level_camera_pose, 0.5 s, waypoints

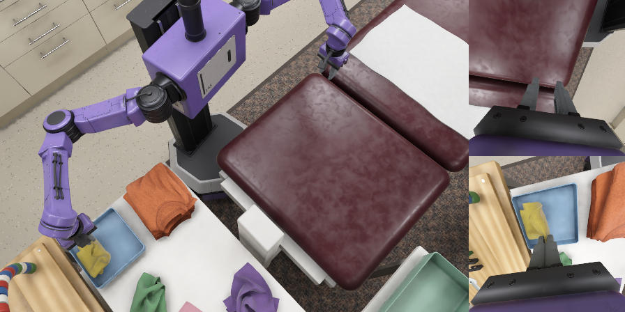R -487 1070 192, -4 100 -3, 73 5 68, 5. L 307 1082 803, 0 100 0, -68 0 73, 32. Base. Camera 2024, -3 92 40, 100 4 0
R378768298496600497573505568005 L577770451500600500432500573032 B500500500

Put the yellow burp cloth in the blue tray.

R389782308500600500573500568000 L577771451500600500432500573032
